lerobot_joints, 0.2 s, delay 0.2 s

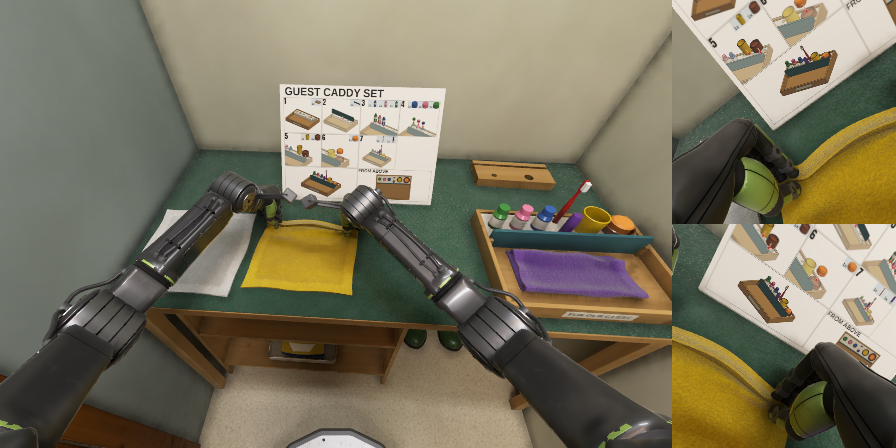R joints 43 5 -46 73 6 -71 52, 611 -29 21, 6 8 -100, 99 -12 5, 3, tips 15 28 124, 21 46 124, 4 46 125, -12 47 121, -28 49 109. L joints 46 22 -44 70 31 -59 27, 639 156 21, 2 -8 -100, -99 10 -3, 3, tips 16 -28 124, 23 -44 123, 4 -47 125, -13 -47 121, -28 -49 109. Torso joints 434. Base. Head 0 48. Camera 103 1 601, 67 0 -75, 0 -100 0
{"right_j1.pos": 43.5, "right_j2.pos": 5.4, "right_j3.pos": -46.3, "right_j4.pos": 72.7, "right_j5.pos": 6.1, "right_j6.pos": -71.3, "right_j7.pos": 52.3, "right_grip.pos": 3, "right_thumb_x.pos": 14.9, "right_thumb_y.pos": 28.3, "right_thumb_z.pos": 124.3, "right_index_x.pos": 20.5, "right_index_y.pos": 46.0, "right_index_z.pos": 124.1, "right_middle_x.pos": 3.7, "right_middle_y.pos": 45.7, "right_middle_z.pos": 124.9, "right_ring_x.pos": -12.3, "right_ring_y.pos": 46.9, "right_ring_z.pos": 121.2, "right_little_x.pos": -27.9, "right_little_y.pos": 49.3, "right_little_z.pos": 109.3, "left_j1.pos": 46.5, "left_j2.pos": 22.1, "left_j3.pos": -44.2, "left_j4.pos": 70.5, "left_j5.pos": 31.0, "left_j6.pos": -59.0, "left_j7.pos": 27.5, "left_grip.pos": 3, "left_thumb_x.pos": 16.1, "left_thumb_y.pos": -27.5, "left_thumb_z.pos": 124.5, "left_index_x.pos": 22.6, "left_index_y.pos": -43.6, "left_index_z.pos": 123.3, "left_middle_x.pos": 3.6, "left_middle_y.pos": -46.6, "left_middle_z.pos": 125.5, "left_ring_x.pos": -13.0, "left_ring_y.pos": -46.5, "left_ring_z.pos": 121.5, "left_little_x.pos": -27.6, "left_little_y.pos": -48.7, "left_little_z.pos": 109.4, "t1.pos": 433.6, "forward.pos": 0.0, "left.pos": 0.0, "turn_left.pos": 0.0, "pan.pos": 0.0, "tilt.pos": 48.1}

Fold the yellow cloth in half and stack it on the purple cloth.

{"right_j1.pos": 43.0, "right_j2.pos": 6.6, "right_j3.pos": -45.4, "right_j4.pos": 77.9, "right_j5.pos": 6.2, "right_j6.pos": -74.1, "right_j7.pos": 52.5, "right_grip.pos": 0, "right_thumb_x.pos": 16.8, "right_thumb_y.pos": 49.5, "right_thumb_z.pos": 117.9, "right_index_x.pos": 19.5, "right_index_y.pos": 36.4, "right_index_z.pos": 119.8, "right_middle_x.pos": 4.7, "right_middle_y.pos": 41.8, "right_middle_z.pos": 122.2, "right_ring_x.pos": -12.2, "right_ring_y.pos": 47.6, "right_ring_z.pos": 121.6, "right_little_x.pos": -27.9, "right_little_y.pos": 49.2, "right_little_z.pos": 109.3, "left_j1.pos": 46.2, "left_j2.pos": 24.1, "left_j3.pos": -42.8, "left_j4.pos": 75.2, "left_j5.pos": 32.6, "left_j6.pos": -61.0, "left_j7.pos": 27.8, "left_grip.pos": 0, "left_thumb_x.pos": 16.7, "left_thumb_y.pos": -48.9, "left_thumb_z.pos": 118.2, "left_index_x.pos": 19.4, "left_index_y.pos": -36.7, "left_index_z.pos": 119.8, "left_middle_x.pos": 4.4, "left_middle_y.pos": -41.4, "left_middle_z.pos": 122.7, "left_ring_x.pos": -12.9, "left_ring_y.pos": -47.2, "left_ring_z.pos": 121.5, "left_little_x.pos": -27.6, "left_little_y.pos": -49.4, "left_little_z.pos": 109.3, "t1.pos": 433.7, "forward.pos": 0.0, "left.pos": -0.2, "turn_left.pos": 0.0, "pan.pos": 0.0, "tilt.pos": 48.1}
